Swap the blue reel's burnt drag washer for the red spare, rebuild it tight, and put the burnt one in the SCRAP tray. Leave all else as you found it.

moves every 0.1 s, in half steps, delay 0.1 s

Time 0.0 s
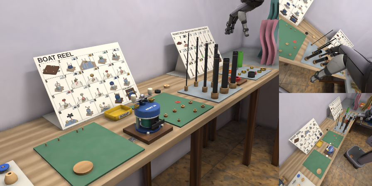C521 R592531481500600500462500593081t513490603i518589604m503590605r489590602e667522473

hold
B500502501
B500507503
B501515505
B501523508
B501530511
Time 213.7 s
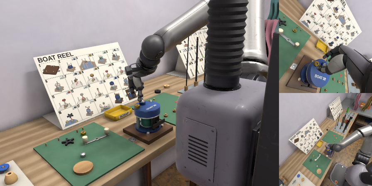C521 R495574437499600499451500587015t512520604i513559605m505537562r491534555e575498425

hold
hold
R499502498e498504505
R499506498502500499500e497508513
R499512498e496512520
R499516498e493514521
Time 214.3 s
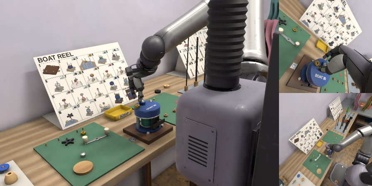C521 R495574437500600500451500587015t512520604i513559605m505537562r491534555e575499427

R499520498e493514521
R499520498e493514521
R499520498e493514521
R499520498e493514521
Re495510516
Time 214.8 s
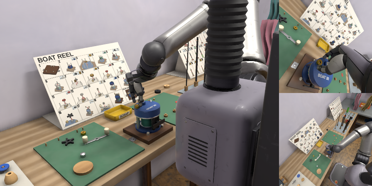C521 R495579437500600500450500587015t512520604i513559605m505537562r491534555e574502431

hold
hold
R499500498
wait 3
R500500500t500505500i500492500
Ri500490500e503510510
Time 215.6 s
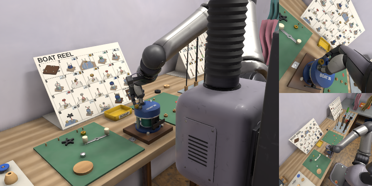C521 R495580437500600500450500587015t512520604i513559605m505537562r491534555e573503433

Ri500494500
Rt500504500i500495500
Rt501500500
Rt501505499i501493498m500500499
Rt501509497i502489496m500500497r500500498
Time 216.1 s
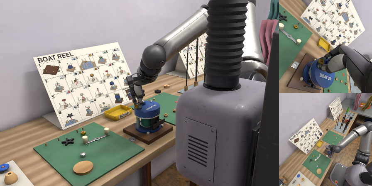C521 R495580437500600500450500587008t512524605i513552606m505537563r491534555e574504435

Rt501512496i502488495
Rm500500497r500500497
Rt501512497i502488496m500500497
Rr500500498
R499498498500494500500m500500497r500500498e509510509
R498498496499458498500e545560549
R499500498499418498500m500500498r500500498e582602569
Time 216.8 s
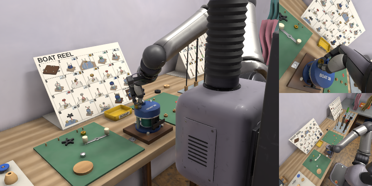C521 R495580437500600500448500586006t513525604i513550606m505537557r491534551e574505435

R500500500498388501500m500500498r500501498
R500500500499378503500
R496498497501378502500m500500498r500501498
R496498497501384502500
R496498497501384502500
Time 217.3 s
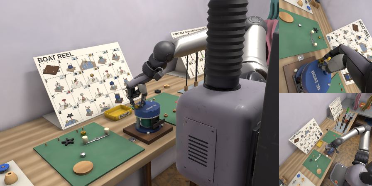C521 R495581437501600499402501520006t513526604i513551606m505537554r491535548e590525446

R497500499501382502500
R498500496501378502500t500510497m500500499r500501499
R500500496499376503500
R500498496498372501500
R500498496498372501500e411508527
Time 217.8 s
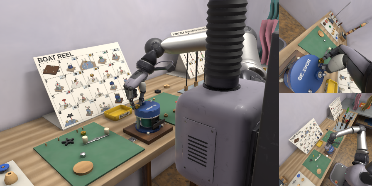C521 R494581437501600500423501436005t513527604i513551606m505537553r491536547e586533451

R500498496498370501500
R502500495498372501500
R502500495500372500500
R503500496500372500500
R503500496500372500500
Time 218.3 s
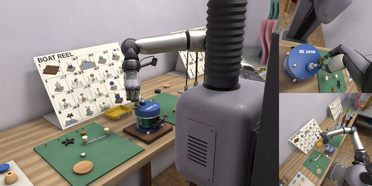C521 R494580436500600500509500400005t512527604i513551606m505537553r491536547e565534455

R504500498500374500500
R503500496500374500500e423466472
R502498499500374500500e436450463
R502498499502400499500
R503498501502442499500t502508498i502489496e474474480
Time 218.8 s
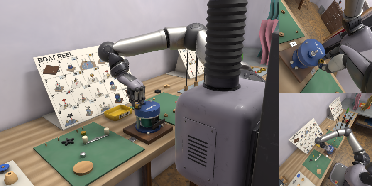C521 R495581436500600500586500450005t512526604i513551606m505537553r491536547e546529451

R501500502500476500500t501504499i501492498
R501498502500494500500m500500501r500500501
Rt501506499
Rt501507498i501491497
Rt501504499i501496499
R500500500t500499500i500501500m500500499r500500499
Rt500498500i500502500
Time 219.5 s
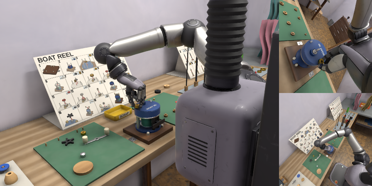C521 R495580436501600500594499466006t512525604i513551606m505537554r491536548e543525448

Rt500497500i500503500
Rt500496500i499503500
Rt501495500i500506499m500500502r500499502
Rt501499500i500504499m500500504r500499504
Rt501500500m500498505r500500505
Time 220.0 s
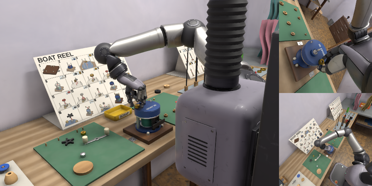C521 R495581436500600500594500465014t512520604i513556606m505537554r491536548e543525449

Rm500499506r500499505
Rm500500505r500499504
R499498498500528500500m500500502r500499503
R499498498500568500500m500500502r500499502
R497500499500604500500m500500502
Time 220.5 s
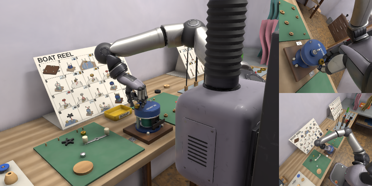C521 R495581436500600500590500457014t512521604i513558605m506536560r491534554e544525449

R497500499500622500500
R497498499500628500500
R499496498500628500500
R500498500500628500500
R500498500500628500500
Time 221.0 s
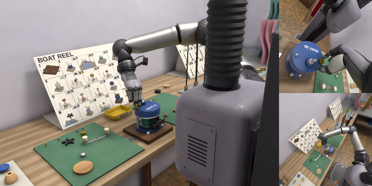C521 R495581437500600500521500402014t512521604i513558605m506536562r491534555e556525451

R500498500500628500500
R499498498500628500500e604496484
R499498498498628501500
R499498498498628501500
R499498498498628501500
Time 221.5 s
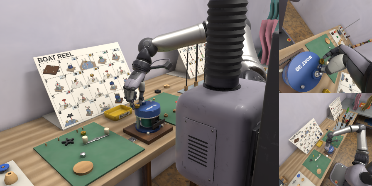C521 R495581437501600501431501428013t512521604i513558605m506536562r491534555e578524449

R498498496500628500500
R499498498501614502500e506398410
R502496499501594502500e502436438
R502496499501578502500e506478472
R500498500498570501500e502494490
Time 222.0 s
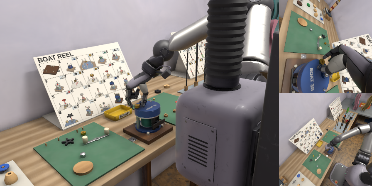C521 R495581437501600500400501504013t513521604i513558605m506536562r491534555e586508434

R498498501500576500500e487484487
R497498499500586500500e470474484
R497498499503596501500e454476494
R497498499503610501500e438488511
R498498501501620502500e418498524
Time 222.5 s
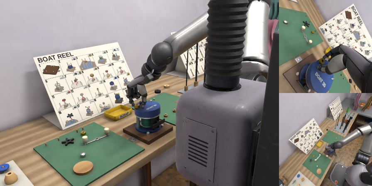C521 R495581437501600500421501562013t513521604i513558605m506536562r491534555e582504432

R500498500501628502500e399490508
R499498498501618502500
R500498496503582501500
hold
hold
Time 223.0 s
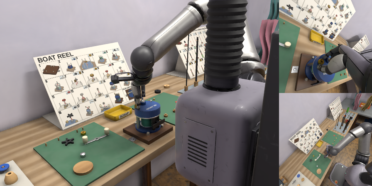C521 R495580437500600500490500599013t513521604i513558605m506536562r491534555e564501431

R500500500
hold
Rt500505500i500496500
Ri500491500
R497498499499500498500
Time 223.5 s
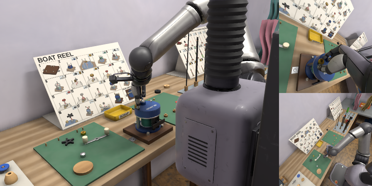C521 R495581437500600500492500600011t513523604i513557605m506536562r491534555e562500430

Rt500504500i500496500
R497500499500490500500t500502499e507506510
R497500499500452500500t501506498i501495498m500500499r500500499e545520527
R497500499498412501500t502510497i502490497m500500497r500500497e589554556
R500498500498384501500t501511497i502489496e616586569
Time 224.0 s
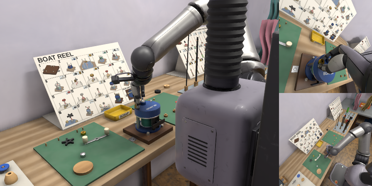C521 R495581437501600500477500597006t513525604i513552605m506536562r491534555e564501432

R500498500499374503500t501511497m500500497
R497500499501372502500m500500497r500500498
R497500499501372502500r500500498e586598537
R497498499501376502500t499511497m500500497r500500498
R497498499501380502500
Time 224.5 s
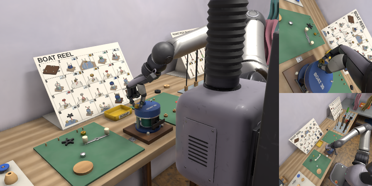C521 R495581437501600499408502539005t514526604i513551605m506536557r492534551e587521444

R497498499501382502500i502489497m500500497r500501498
R497498499501382502500
R497498499499380503500
R496500497499376503500t499510497m500501498r500501498
R496500497499372503500
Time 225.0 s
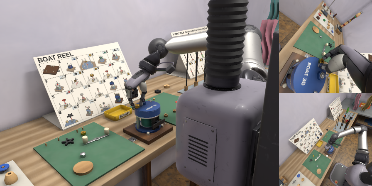C521 R495581437501600500412501453005t514527604i514552605m506537554r491535549e588532450

R496500497498370501500e406508527
R498498496500368500500
R498500496500368500500
R498500496500368500500
R500500496500370500500
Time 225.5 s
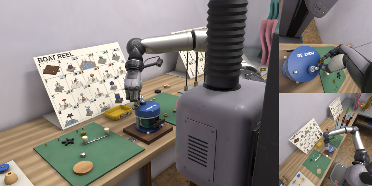C521 R494581437500600500489500401005t514527604i514552606m506538553r491535547e569534455

R500500496500370500500e402500493
R500500496502370499500e409488483
R500498496502370499500e417462468
R501498497504372498500e432452463
R502498499504400498500
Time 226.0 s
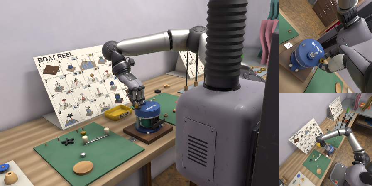C521 R495581436499600498576500435005t514527604i514552606m506538553r491535547e549531453

R500498500504442498500
hold
Rt499509497i501489496r500501500
Rt499505499i500492498
R499500498t499503499i500495498m500500501
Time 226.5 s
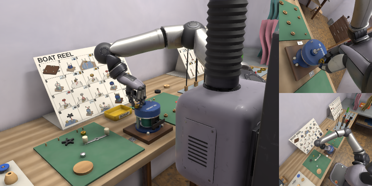C521 R495580437500600499594500465006t513527604i513552605m506538553r491536547e544527449

Rt500501500i501498500
Rt501500500i501500500m500500499r500499500
Rt500499500i500501500m500500499
Rt500497500i500502500
Rt500496500i500504500
hold
Rm500499503r500499502
Rt500499500m500499506r500499504
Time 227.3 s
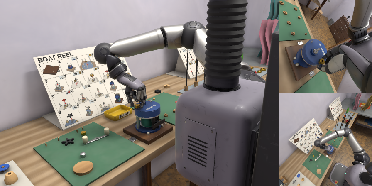C521 R495581437500600500594500465012t513522604i513557606m506538552r491535547e543527449

Rm500498506r500500505
Ri499500499m500500505r500499505
R499498498500530500500m499500505r500499504
R499498498500572500500r500499503
R499498498500608500500m500500502r500500502
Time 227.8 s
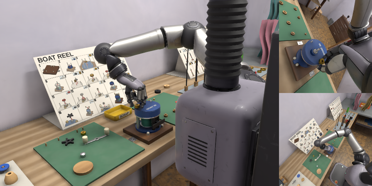C521 R495581436500600500592500461013t513521604i513557605m506536560r492534553e544527449

R499498498500624500500m500501501
R499498498500628500500
R499498498499628498500
R498498501499628498500
R498498501500628500500
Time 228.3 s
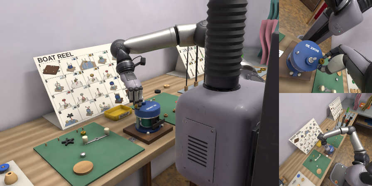C521 R494581437500600500528500404013t513521604i512558605m505537562r492534555e557527452

R500498500500628500500
R499498498500628500500e606498484
R499498498500628500500
R499498498500628500500t499499500
R499498498501628502500
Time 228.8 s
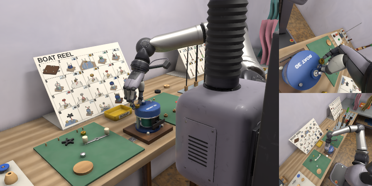C521 R495581437501600501437501423013t513522604i512558605m505537562r492534555e579525450

R498496496499626503500
R498496496499614503500e504390406
R502496499498596501500e494418427
R502498499500582500500e495458460
R500498500500576500500e494482483
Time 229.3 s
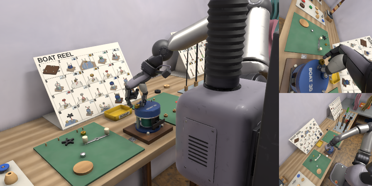C521 R495581437501600500400501500014t512521604i512558605m505537562r492534555e586508435

R498498501501582502500e479476481
R497498499501590502500e465474484
R497498499503602501500e450480498
R498498501503614501500e430494517
R500498500503624501500e410498521
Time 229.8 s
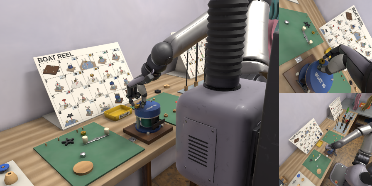C521 R495581437501600499420501560014t512521604i512558605m505537562r492534555e581504431

R499498498501628502500e393484500
R498498496501606502500
R498498496502564499500
R501500497502528499500
hold
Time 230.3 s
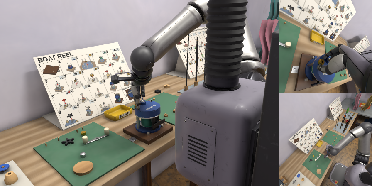C521 R495580437500600500489500599014t512521604i512558605m505537562r492534555e562500431

hold
hold
R497498499t500505500i500493500
Ri501491500
R499498498i500496500
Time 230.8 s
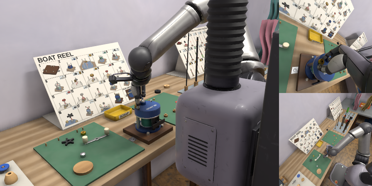C521 R495581437501600500492500600011t512523604i512555605m505537562r492534555e561500430

R499498498498492501500t500504500i500496500
R499498498498456501500t501503499i501497499e545520522
R497498499498416501500t501507498i501492498m500500498r500500498e587556557
R500500500500386500500t501510497i502489496m500500497e615584572
R500500500501374502500r500500497
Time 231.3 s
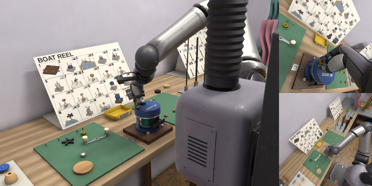C521 R495580437501600499462501593006t513526604i513552605m505537561r492534554e568503434

R497500499501372502500t500511497i502488496m500500497
R496498497501372502500i502489497r500500498
R497498499501378502500m500500497r500500498
R497498499499382503500r500500498
R497500499501384502500
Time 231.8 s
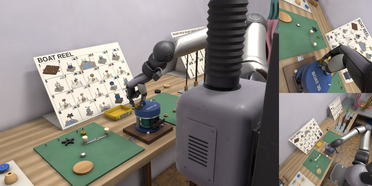C521 R495580437501600499403501524006t513526604i514551606m505537557r492534551e589523445

R497500499501384502500m500500498r500500498
R497500499501382502500
R497498499499376503500
R496500497498372501500m500500498r500501498
R496500497498370501500e412510529
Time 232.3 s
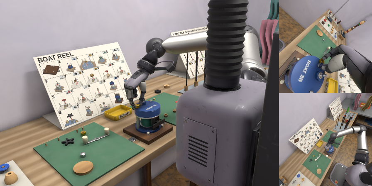C521 R495580437501600500420501440005t513526604i514551606m505537555r492534549e586533451

R498500496500370500500
R498500496500370500500
R498500496500370500500i501488496m500501499r500501499
R498500496500370500500
R501500497500370500500
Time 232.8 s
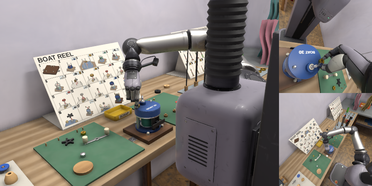C521 R495580437500600499505499400006t514526604i513551606m505538553r492535547e566533455

R501500497502368499500
R501498497502368499500e416466471
R501500497502370499500e428456464
R501498497504394498500
R499498498504434498500
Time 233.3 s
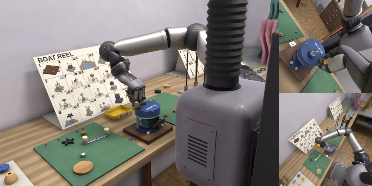C521 R495580436499600498585500447006t514526604i513551606m505538553r491536546e547529451

hold
Rt498510497r500501500
hold
hold
Rt500505499i501494498
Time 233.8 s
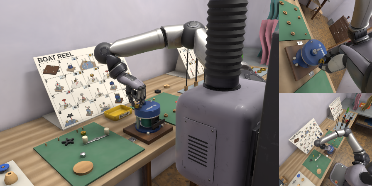C521 R495580436500600499594500465006t513526604i513551606m505538553r491537546e543527449

Rt501500500i500499500r500499500
Rt501498500i500501500
Rt501497500i500502500
Rt500496500i500503500
Ri500504500
Rt500498500
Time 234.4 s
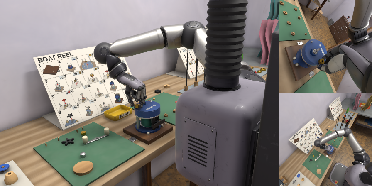C521 R495580436500600500594500465011t514523604i513555606m505538553r492536546e543527449

Rt500499500m500500503r500499504
Rt499499500m500500505r500498506
Rr500499506
R501500497500524500500m500499503r500499505
R499500498500564500500m500498504
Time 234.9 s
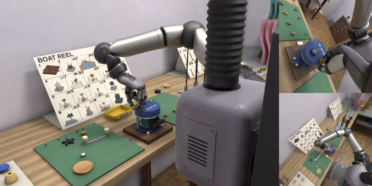C521 R495580436500600500594500465014t513521604i513558606m505538557r492534552e543527449

R499498498500602500500r500500502
R497498499500620500500m500499503
R500498500500626500500m500500502r500500501
R500498500499628498500
R500498500499628498500m500501501
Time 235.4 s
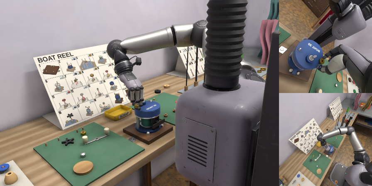C521 R494581437500600500542500409013t513521604i513558606m506536561r492534555e552527451

R497498499500628500500
R497498499500628500500
R499498498500628500500e606498484
R499498498498628501500
R499498498498628501500
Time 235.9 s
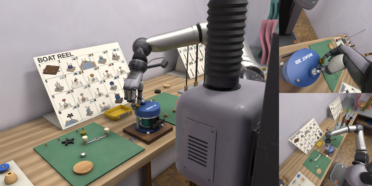C521 R494581437501600501448501415013t512521604i513558606m506537562r492534555e574525451

R499498498500628500500
R499498498500628500500
R499496498501618502500e510390408
R501496497501600502500e498414425
R502496499500582500500e498456456
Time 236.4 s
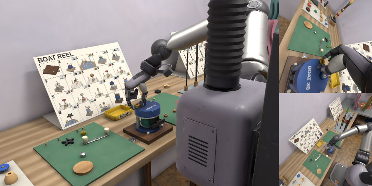C521 R495581437501600500400501491014t512521604i513558606m506537562r492534555e586513439

R500498500498576501500e497482481
R498498501499582503500e485480483
R497498499501590502500e468474485
R499498498503600501500e453478495
R500498500502612499500e435490513
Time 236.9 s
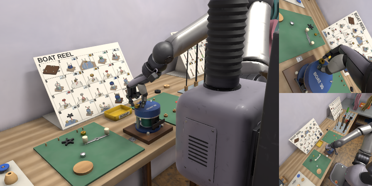C521 R495581437501600499414501551014t512521604i513558606m506537562r492534555e584505432

R498498501501622502500e415498523
R497498499501628502500e394486504
R498498496501612502500
R500498496502572499500
hold
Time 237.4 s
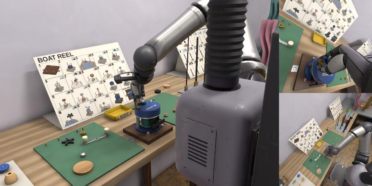C521 R495580437500600499484501599014t512521604i513558606m506537562r492534555e566502432

R501500497500510500500
hold
hold
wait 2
R500498500t500502500i500495499
Rt500505500i500493499
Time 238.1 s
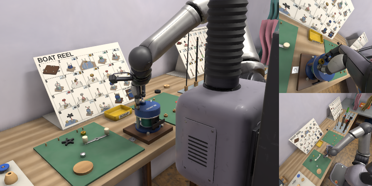C521 R495580437500600500492500600014t512521604i513558606m506537562r492534555e562500430

R501500502
R500500500500492500500t500504500i500495500
R498500501500456500500t500501500i500501500e540518522
R497500499500416500500t500504499i500496499e582554557
R498500501500386500500t501509497i502492497m500500498r500500498e613584573
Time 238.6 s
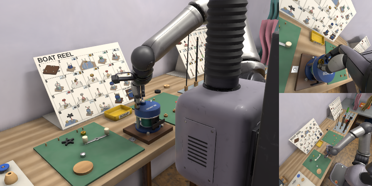C521 R495580437500600499478501598008t513524605i513552606m506537562r492534555e564501431

R500500500501376502500t501511496i502489496m500500497
R497498499501372502500r500500497
R496498497501372502500t499511497i501490497m500500497e590600537
R497498499501376502500r500500498
R497498499501382502500i502489497m500500497r500500498
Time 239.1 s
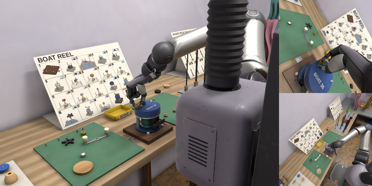C521 R495581437501600499408501540005t514526604i513551605m506537559r492534552e587520444

R497498499501384502500r500500498
R497498499501384502500
R497500499501382502500m500500498r500500498
R497500499501376502500
R497500499500372500500
